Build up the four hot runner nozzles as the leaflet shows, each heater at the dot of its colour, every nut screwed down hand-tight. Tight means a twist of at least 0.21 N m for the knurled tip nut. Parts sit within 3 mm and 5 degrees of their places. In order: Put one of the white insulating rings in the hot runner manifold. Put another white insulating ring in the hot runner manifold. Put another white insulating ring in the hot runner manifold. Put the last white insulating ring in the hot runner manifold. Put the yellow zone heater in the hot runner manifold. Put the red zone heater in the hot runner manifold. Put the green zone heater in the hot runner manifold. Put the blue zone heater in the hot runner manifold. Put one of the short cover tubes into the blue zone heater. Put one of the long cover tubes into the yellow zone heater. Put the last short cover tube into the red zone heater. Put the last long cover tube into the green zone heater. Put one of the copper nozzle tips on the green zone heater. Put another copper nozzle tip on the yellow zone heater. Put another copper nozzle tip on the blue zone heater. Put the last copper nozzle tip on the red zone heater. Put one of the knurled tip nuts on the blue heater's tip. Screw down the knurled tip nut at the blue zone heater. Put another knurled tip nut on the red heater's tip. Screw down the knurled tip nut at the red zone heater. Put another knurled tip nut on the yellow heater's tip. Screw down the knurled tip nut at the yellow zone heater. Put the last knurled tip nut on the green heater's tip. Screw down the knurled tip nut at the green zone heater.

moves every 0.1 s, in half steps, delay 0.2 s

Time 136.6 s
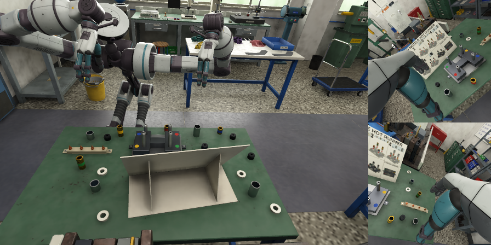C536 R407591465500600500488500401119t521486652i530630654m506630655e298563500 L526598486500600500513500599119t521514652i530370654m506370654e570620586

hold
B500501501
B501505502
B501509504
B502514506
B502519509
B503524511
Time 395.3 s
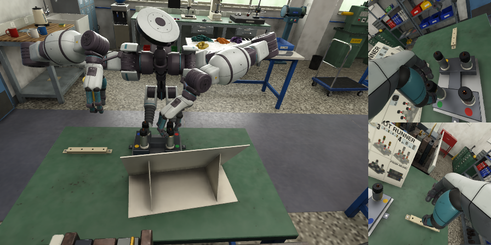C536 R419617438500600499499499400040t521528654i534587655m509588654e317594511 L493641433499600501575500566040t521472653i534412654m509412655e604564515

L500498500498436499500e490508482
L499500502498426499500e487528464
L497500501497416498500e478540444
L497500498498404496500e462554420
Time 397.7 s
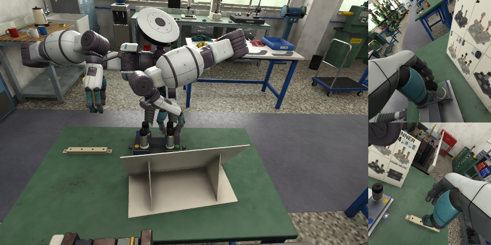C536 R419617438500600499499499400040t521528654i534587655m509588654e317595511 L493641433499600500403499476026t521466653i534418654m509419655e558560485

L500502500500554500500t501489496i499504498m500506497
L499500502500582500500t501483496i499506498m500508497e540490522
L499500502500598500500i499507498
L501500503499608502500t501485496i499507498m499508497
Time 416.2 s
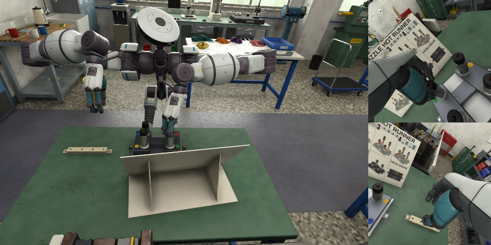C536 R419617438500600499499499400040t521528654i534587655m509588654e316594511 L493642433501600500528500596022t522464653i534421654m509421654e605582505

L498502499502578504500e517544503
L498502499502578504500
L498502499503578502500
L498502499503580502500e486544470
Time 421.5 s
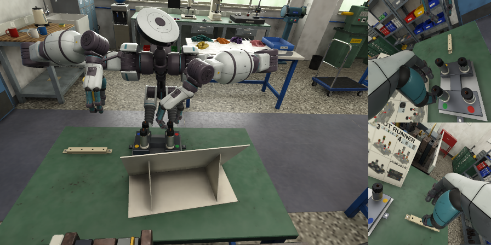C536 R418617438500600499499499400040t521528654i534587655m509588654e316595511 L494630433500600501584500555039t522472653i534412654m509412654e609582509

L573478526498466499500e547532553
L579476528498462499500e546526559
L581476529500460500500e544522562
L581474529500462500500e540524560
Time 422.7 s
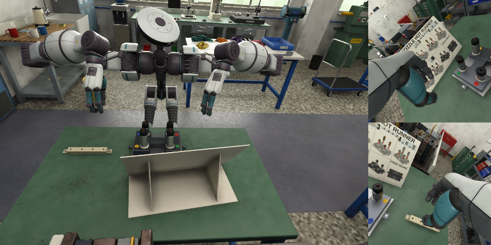C536 R419617438500600499499499400040t521528654i534587655m509588654e317595511 L535618447499600499529501596039t522472653i534412654m509412654e631598539

hold
hold
hold
hold
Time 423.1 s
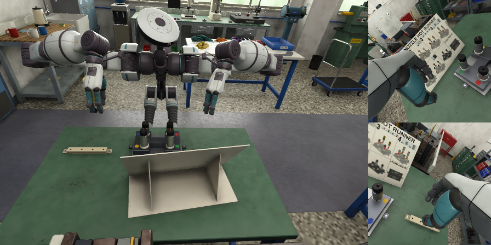C536 R418617438500600499499499400040t521528654i534587655m509588654e317595511 L537618448499600500527501596039t522472653i534412654m509412654e631598540

hold
hold
hold
hold
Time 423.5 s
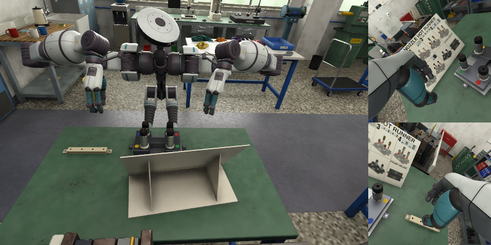C536 R419617438500600499499499400040t521528654i534587655m509588654e317595511 L537618448499600500527500596039t522472653i534412654m509412654e631598540

hold
hold
hold
hold
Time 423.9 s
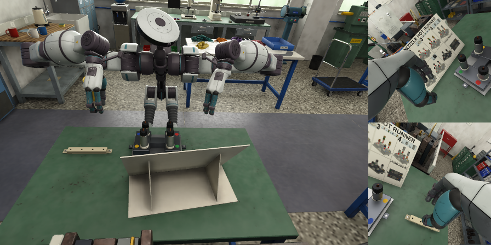C536 R418617438500600499499499400040t521528654i534587655m509588654e317595511 L537618448499600500527500596039t522472653i534412654m509412654e631598540

done
